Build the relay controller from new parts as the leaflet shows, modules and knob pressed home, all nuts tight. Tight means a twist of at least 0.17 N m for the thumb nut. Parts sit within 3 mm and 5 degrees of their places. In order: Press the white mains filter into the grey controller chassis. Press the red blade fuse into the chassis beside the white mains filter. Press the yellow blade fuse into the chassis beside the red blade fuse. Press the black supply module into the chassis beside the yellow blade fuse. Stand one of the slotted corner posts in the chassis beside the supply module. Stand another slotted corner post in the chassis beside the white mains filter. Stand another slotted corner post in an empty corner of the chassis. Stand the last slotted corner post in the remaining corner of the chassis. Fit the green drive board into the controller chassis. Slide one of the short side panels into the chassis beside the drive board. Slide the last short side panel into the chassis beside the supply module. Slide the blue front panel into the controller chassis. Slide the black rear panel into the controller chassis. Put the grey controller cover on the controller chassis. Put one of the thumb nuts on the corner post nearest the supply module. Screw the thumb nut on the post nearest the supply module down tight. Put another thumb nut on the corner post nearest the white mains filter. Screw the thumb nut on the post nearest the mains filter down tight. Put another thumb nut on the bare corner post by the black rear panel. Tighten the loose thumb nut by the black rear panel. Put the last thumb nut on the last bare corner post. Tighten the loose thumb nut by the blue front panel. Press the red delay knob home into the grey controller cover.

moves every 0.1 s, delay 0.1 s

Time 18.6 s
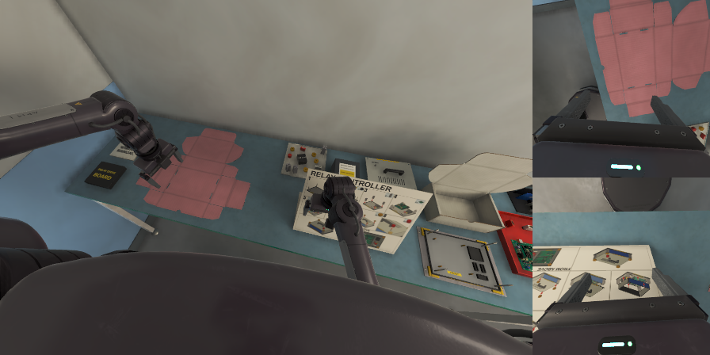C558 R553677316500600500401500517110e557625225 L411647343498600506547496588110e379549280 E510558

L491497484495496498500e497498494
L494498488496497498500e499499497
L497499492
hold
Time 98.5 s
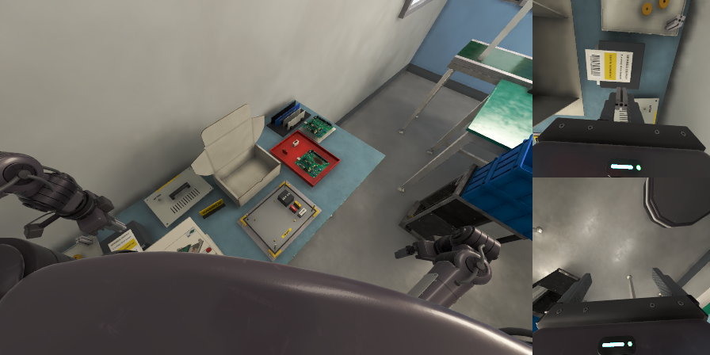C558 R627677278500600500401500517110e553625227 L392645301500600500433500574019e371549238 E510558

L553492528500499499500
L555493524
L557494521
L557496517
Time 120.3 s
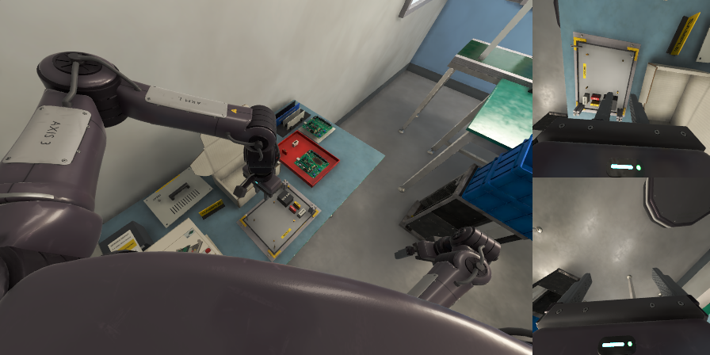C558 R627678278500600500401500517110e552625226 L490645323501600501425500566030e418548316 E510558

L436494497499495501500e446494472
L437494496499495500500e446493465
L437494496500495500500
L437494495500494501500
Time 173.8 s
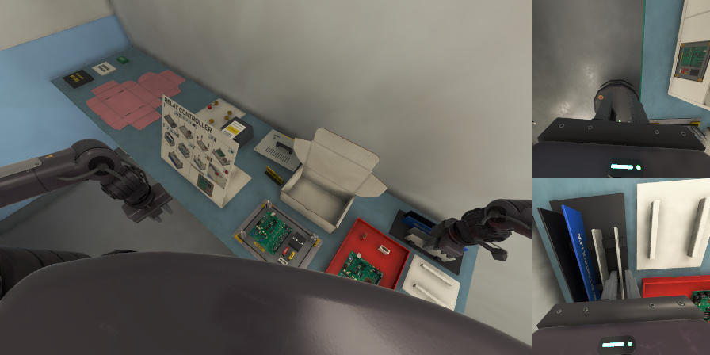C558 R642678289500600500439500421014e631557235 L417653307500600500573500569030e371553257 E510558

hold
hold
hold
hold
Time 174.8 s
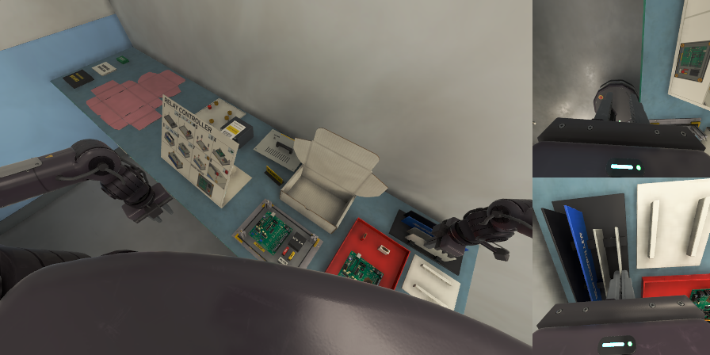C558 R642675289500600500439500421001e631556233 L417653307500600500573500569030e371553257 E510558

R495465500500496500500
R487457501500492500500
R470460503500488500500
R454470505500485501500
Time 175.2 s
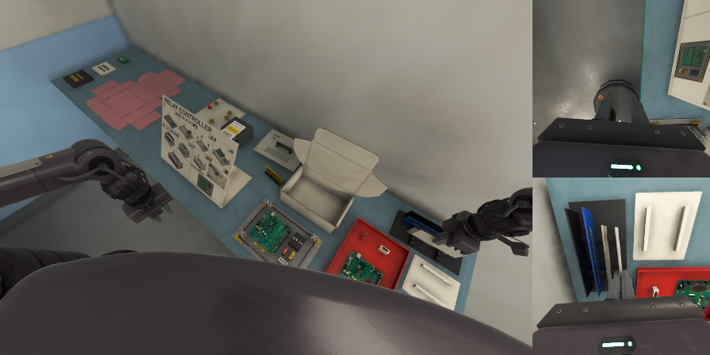C558 R638659290500600501446501416001e631553225 L417653307500600500573500569030e371553257 E510558

R444482508500485501500
R439492509499485501500e500497519 Le500501502
R437497508499485501500e501496527
R438497508500485500500e499497531
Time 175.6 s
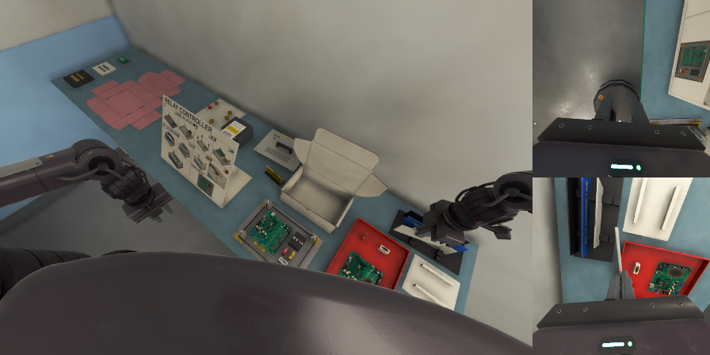C558 R613653294499600500467500406001e632552231 L417653307500600500573500569030e371554258 E510558

R438497507500485500500e497498537
R437496507500485501500e493498543
R438496508500485502500e489498547
R438497508500485501500
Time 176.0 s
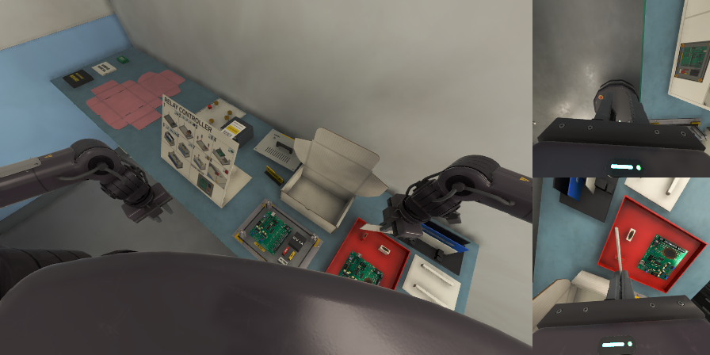C558 R586651298499600500490500401001e629550249 L417653307500600500573500569030e371554257 E510558

R438497507500485501500
R438497507500485501500
R439496508500485501500e466501553
R439496508500485501500e461499551
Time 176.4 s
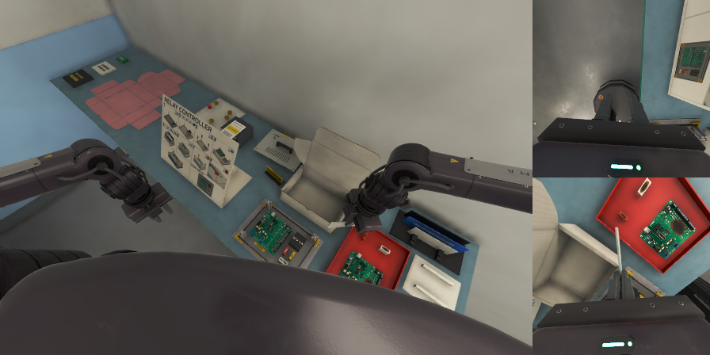C558 R558650301498600499513500401001e617551272 L417653307500600500573500569030e372554257 E510558

R439496508500485501500e458502546
R439497508500485501500e452504542
R439497507500485501500e449504537
R439496507500485501500e448503531
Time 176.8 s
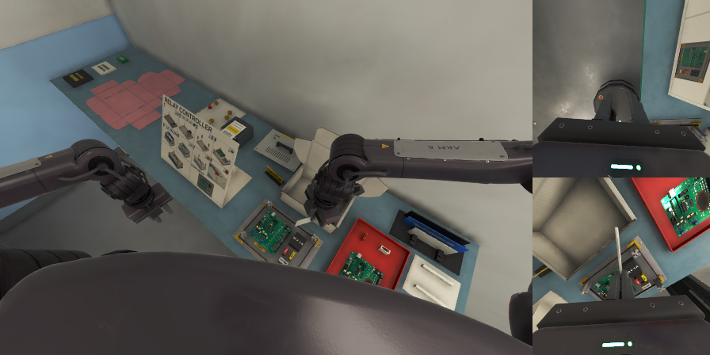C558 R531649305497600498536499407001e596552291 L417653307500600500573500569030e372554257 E510558

R439496507500485501500e445502526
R439497507500485501500e442499521
R442501507501485501500
R448506507501485501500
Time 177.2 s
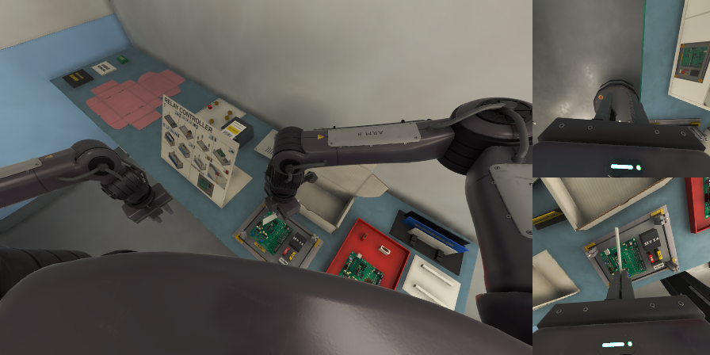C558 R504648309497600497556499417001e571553301 L417654307500600500573500569030e372554257 E510558

R463517504500485501500
R479525502500486501500
R492523500500488501500
R499515499500491501500
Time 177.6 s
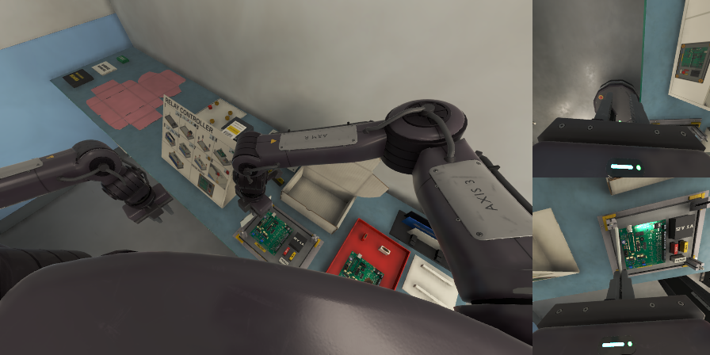C558 R490657311497600496573499432001e558558302 L418654307500600500573500569030e373554257 E510558

R501506499
R501501499
hold
hold
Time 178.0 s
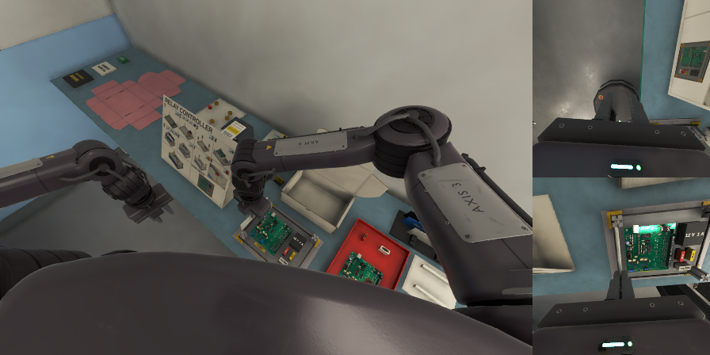C558 R489660311497600496577500436001e557559302 L417654307500600500573500569030e372554257 E510558

hold
hold
R502500498
R503500497
hold
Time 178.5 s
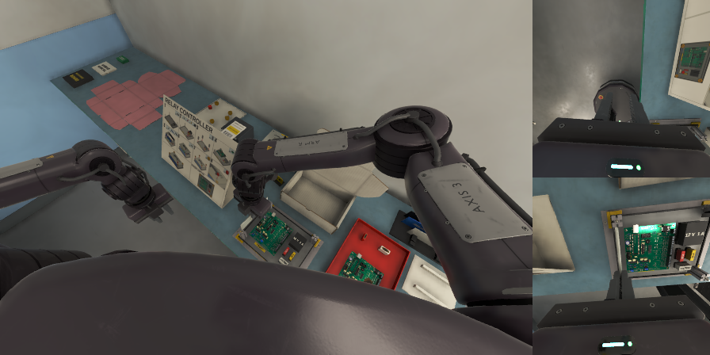C558 R489660311497600496577500436001e557559301 L417654307500600500573500569030e372554257 E510558

R501499499
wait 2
R502502501500499500500
R503505502
R502508501
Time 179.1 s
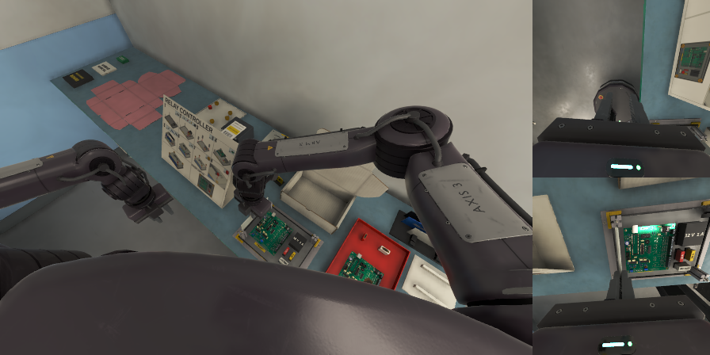C558 R490661311497600496577500436001e557560301 L417654307500600500573500569030e372554257 E510558

R501508500501500500500
R502506500
R502505500
R502505499
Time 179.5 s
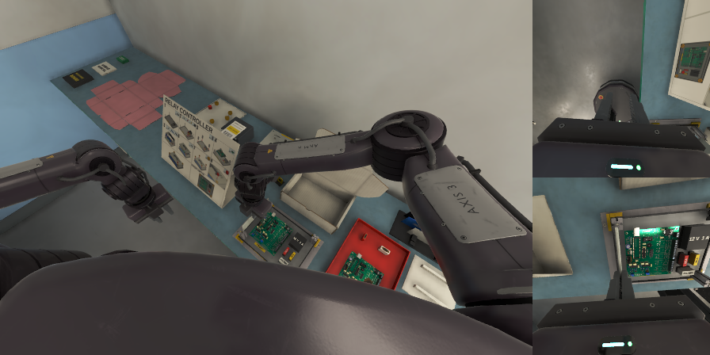C558 R490664312497600496577500437001e557561301 L417654307500600500573500569030e372554257 E510558

R501506498501500500500
R500507498503500498500
R499507498504500497500
hold
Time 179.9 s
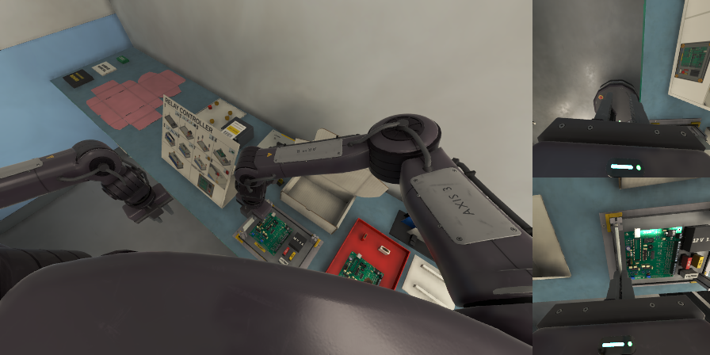C558 R490667312499600499577500436001e554563301 L417654307500600500573500569030e372554257 E510558

hold
hold
R502505499
R501511499
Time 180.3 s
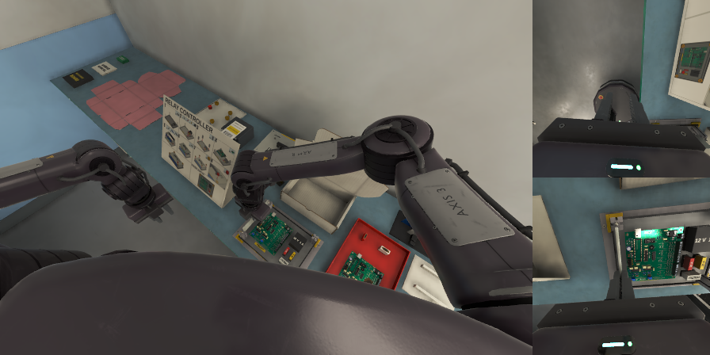C558 R490668312500600500577500436001e554564301 L417654307500600500573500569030e372554257 E510558

R500516498
R500517498
R501514499
R501509499
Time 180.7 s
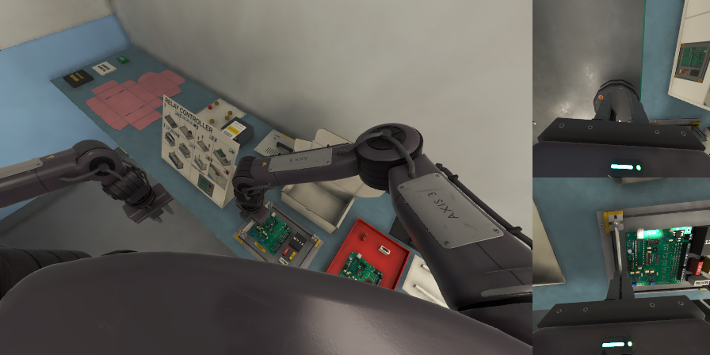C558 R490675311500600500577500437001e552568300 L417654307500600500573500569030e372554257 E510558

R501504499
hold
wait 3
R501500499500500500511
hold
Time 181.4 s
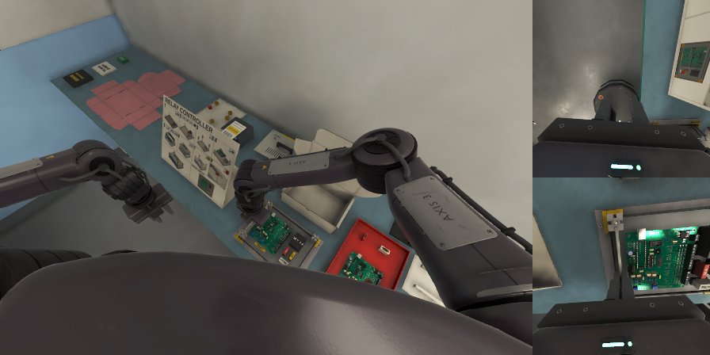C558 R490677312500600500577500437001e552569300 L417654307500600500573500569030e372554257 E510558

hold
hold
R501498499
R501496499
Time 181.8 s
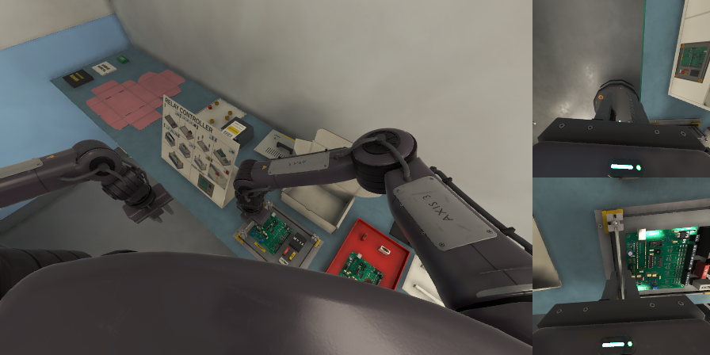C558 R490677312500600500577500437012e552569300 L417654307500600500573500569030e372554257 E510558

R501492499
R500486498e499490503
R502480498
R509470498500504500500
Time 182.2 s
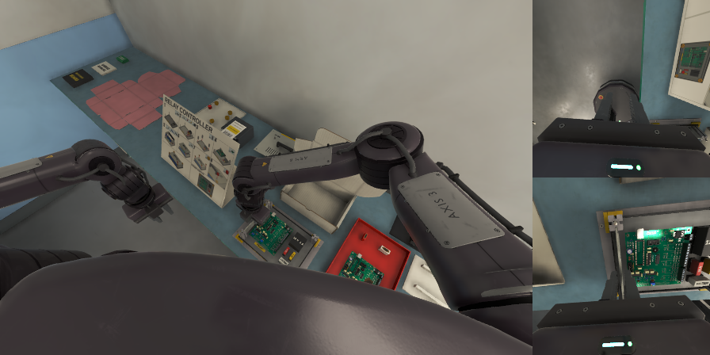C558 R490671311500600500577500437012e554564301 L417653307500600500573500569030e372554257 E510558

R520464498500509500500
R538474496500512500500
R553488493500514500500
R561497492500515500500e554494490
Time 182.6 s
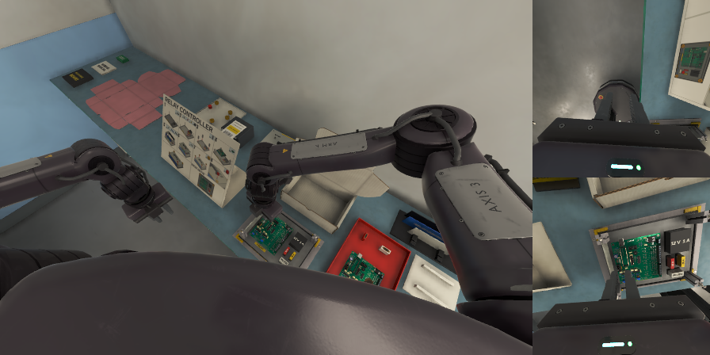C558 R506660310500600500565501424012e572558300 L418653307500600500573500569030e373554257 E510558

R562500493500515500500e554494485
R561500492499515500500e552496480
R559500492499515500500e550495476
R560501492500515499500e549493472
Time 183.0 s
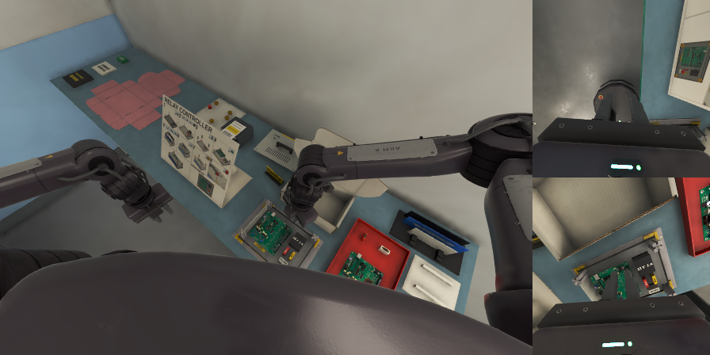C558 R532660307499600500546500411012e595555291 L417653307500600500573500569030e372554257 E510558

R561500492500515499500
R561500492500515500500
R561501493500515500500
R561501493500515500500e534494458
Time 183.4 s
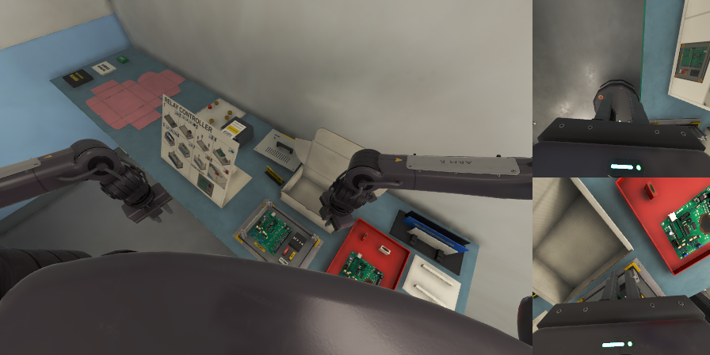C558 R559660304500600500524500403012e615553274 L417653307500600500573500569030e372554257 E510558

R561500493500515500500e529493457
R560500493500514499500e525497457
R560500493500515499500e520503456
R560500493500515500500e516504457
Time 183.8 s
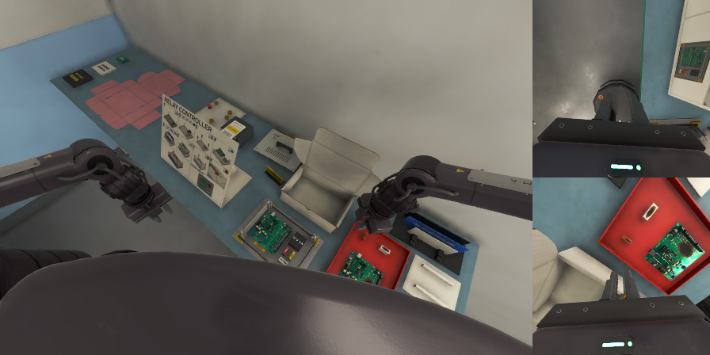C558 R585660302500600501501501400012e627552254 L417653307500600500573500569030e372554257 E510558

R561501492500515500500
R561500493500515500500
R561500493500515500500
R560500493500515499500
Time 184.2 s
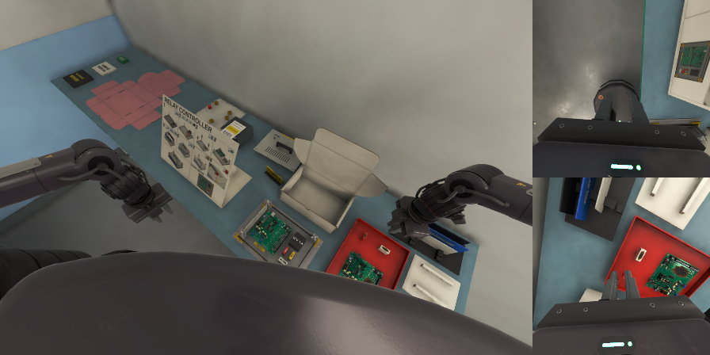C558 R612661299499600500478500402012e631553238 L417653307500600500573500569030e371554257 E510558

R559500493500515499500
R559500493500515499500
R556502493500514500500
R545507494500515500500
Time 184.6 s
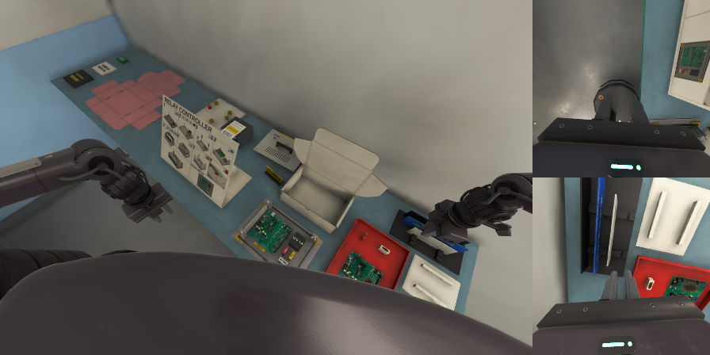C558 R638662296499600500456500410012e631553233 L417653307500600500573500569030e371554257 E510558

R532512496500515499500e499501510
R517514498500512499500e499502513
R505511500500508499500e498501509
R499506498500504500500
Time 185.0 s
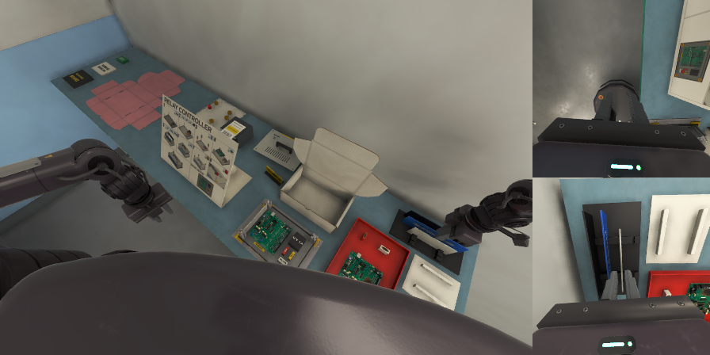C558 R647667295500600500441500420012e631554237 L417653307500600500573500569030e371554257 E510558

R499501499
hold
hold
hold
hold
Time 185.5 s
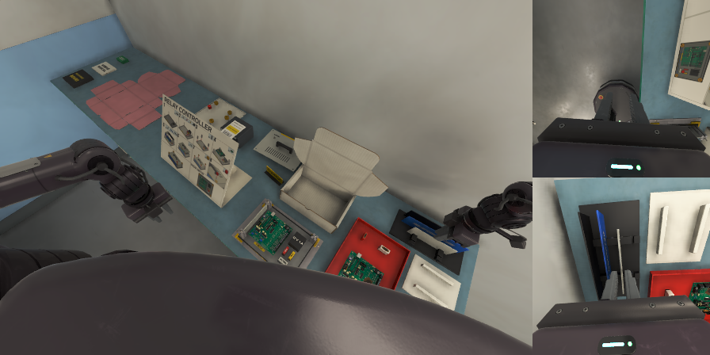C558 R647668295500600500440500420012e631554237 L417653307500600500573500569030e371554257 E510558

hold
R498499500
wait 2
R499499499
hold
R499500499
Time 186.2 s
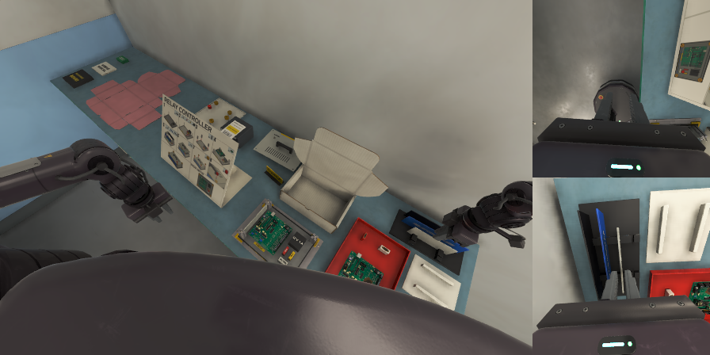C558 R647668295500600500440500420012e631554237 L417653307500600500573500569030e371554257 E510558

R500504499500501499500
R500510499
R500517499
R499519499
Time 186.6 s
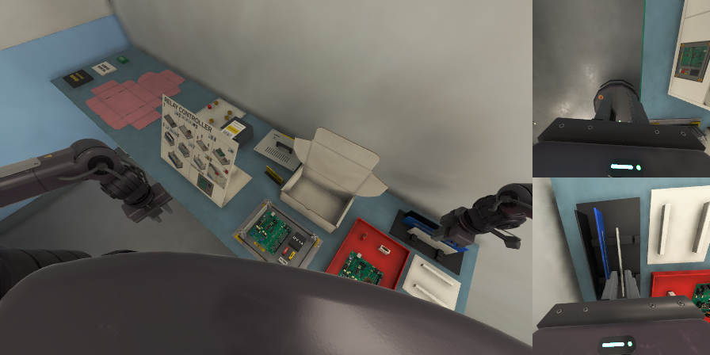C558 R647672295500600500439500421012e630555240 L417653307500600500573500569030e371554257 E510558

R499514499
R500508499
hold
R499500499
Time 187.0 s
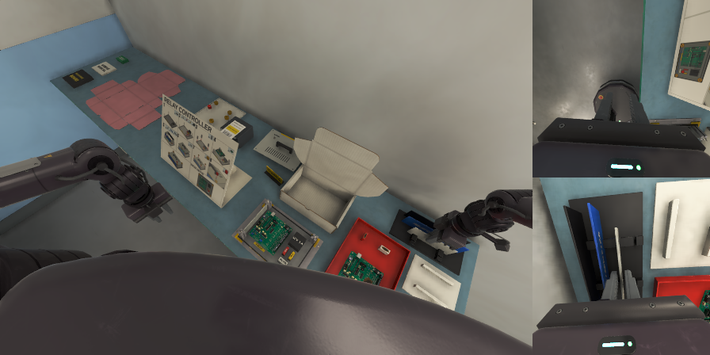C558 R647677295500600500439500421012e630557242 L417653307500600500573500569030e371554257 E510558

R499499499501500500488
hold
R500499499500500500500
hold
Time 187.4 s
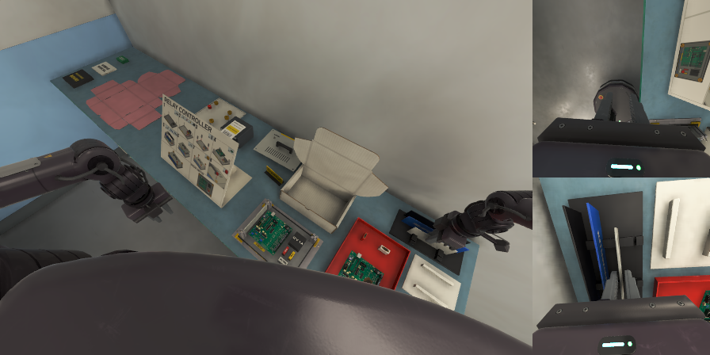C558 R647677295500600500439501421012e630557241 L417653307500600500573500569030e371554257 E510558

hold
hold
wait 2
R499496500
R499491500
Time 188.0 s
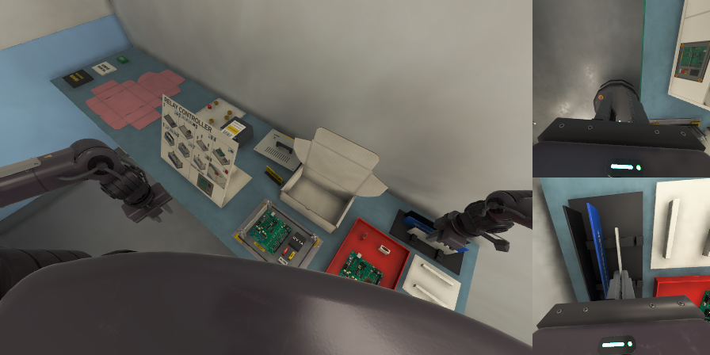C558 R647677295500600500439500421001e630557241 L417653307500600500573500569030e371554257 E510558

R500484499
R499476499500499500500
R494464498500495500500
R487457497500489500500
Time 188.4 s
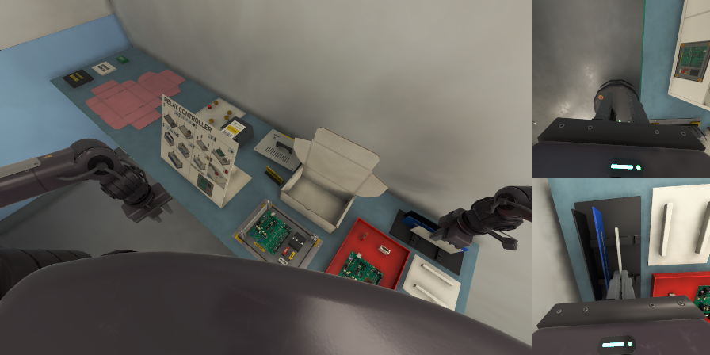C558 R646668295500600500440500420001e631554235 L417653307500600500573500569030e371554257 E510558

R470461495500485501500
R453472493500482501500
R443485491500480501500
R438494491500480501500
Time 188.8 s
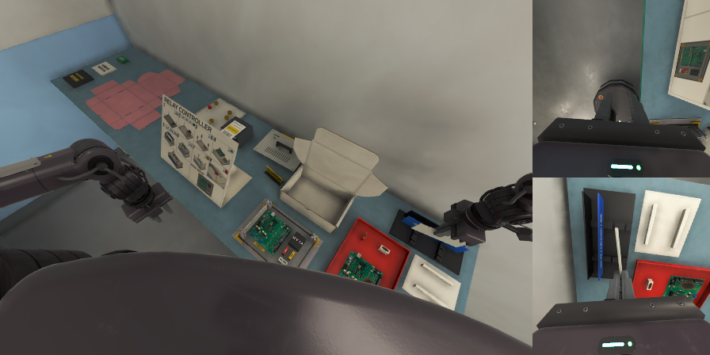C558 R631654293500600501462501408001e632552226 L417653307500600500573500569030e371554257 E510558

R437498491500481501500
R437499490500481501500
R437499490500480501500e501498519
R438499490500481501500e499496528
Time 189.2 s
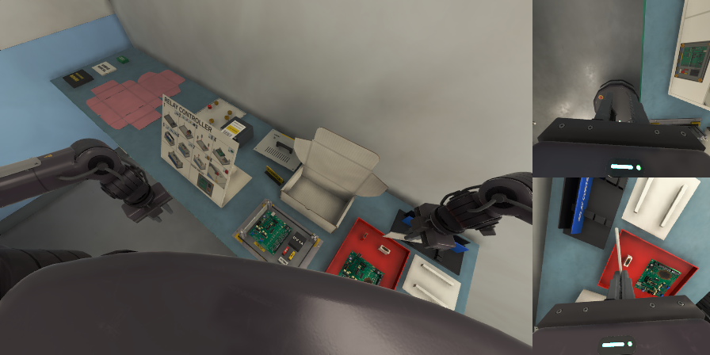C558 R603653289499600500491500400001e632552229 L417653307500600500573500569030e371554257 E510558

R438498490500481501500
R438499490500481501500
R438499490500481501500
R438499490500480501500e483502557
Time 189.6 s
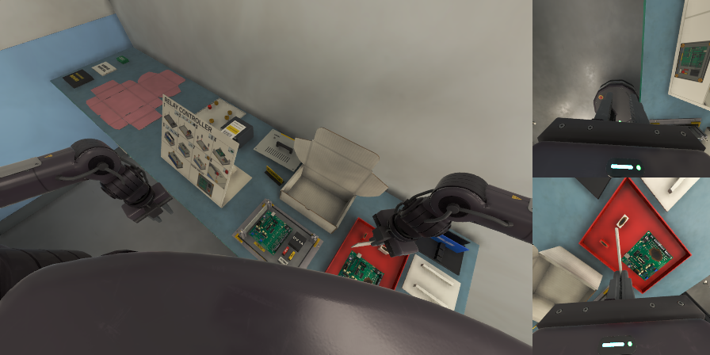C558 R576653285498600500520500402001e629552247 L417653307500600500573500569030e372554257 E510558

R438498490499480501500e475502564
R438498490499481501500e467505565
R439498490500481501500e458509561
R441500490500481501500e452510556
